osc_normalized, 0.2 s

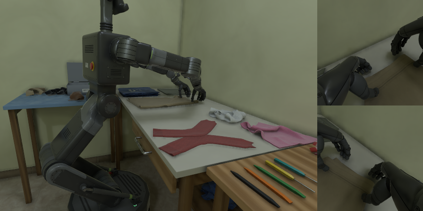R 678 -77 830, 4 28 -96, 100 4 5, 57, tips 15 11 124, 21 83 126, 4 83 126, -12 83 122, -28 86 109. L 694 55 830, -1 -28 -96, -97 24 -6, 57, tips 15 -10 124, 21 -83 125, 4 -83 125, -13 -83 121, -28 -85 109. Base. Camera -373 -980 1139, 59 77 -26, 80 -60 4

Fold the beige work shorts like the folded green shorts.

[0.005, 0.013, -0.033, 0.000, 0.000, 0.000, -0.19, 0.000, 0.000, 0.000, 0.000, 0.000, 0.000, 0.000, 0.000, 0.000, 0.000, 0.000, 0.000, 0.000, 0.000, 0.000, -0.008, 0.003, -0.040, 0.000, 0.000, 0.000, -0.21, 0.000, 0.000, 0.000, 0.000, 0.000, 0.000, 0.000, 0.000, 0.000, 0.000, 0.000, 0.000, 0.000, 0.000, 0.000, 0.000, 0.000, 0.000]
